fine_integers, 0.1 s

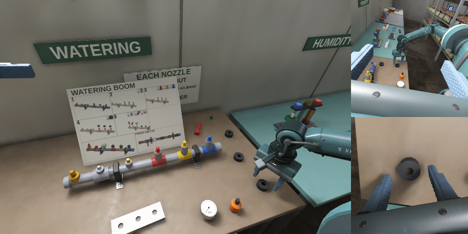R 333 -408 41, -1 0 -100, 92 40 0, 58. L 362 141 449, -8 -99 -7, -100 8 0, 110. Base. Camera 113 -24 549, 77 -22 -60, -28 -96 0
33267,-40769,4086,-17152,-26262,38,5803,36211,14094,44894,11991,-12986,11178,11000,0,0,0

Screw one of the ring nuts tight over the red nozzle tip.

33226,-40654,2429,-17152,-26264,46,5803,36202,14095,44898,11989,-12987,11178,11000,22,-2,0
